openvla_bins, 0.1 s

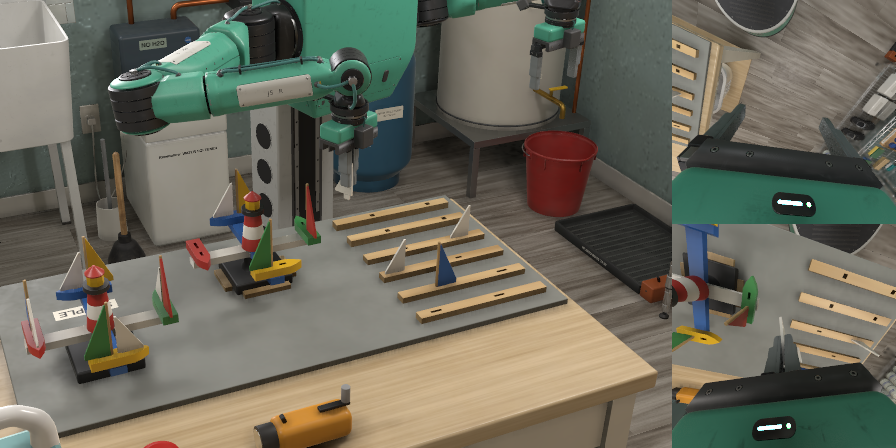R 23 -83 1828, -1 88 48, 65 -36 67, 3. L 465 -313 2111, -1 87 49, 78 -30 54, 110. Base. Camera 1833, 1 -88 -48

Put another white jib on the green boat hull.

112 125 127 129 146 138 0 128 128 128 128 128 128 255 128 128 128
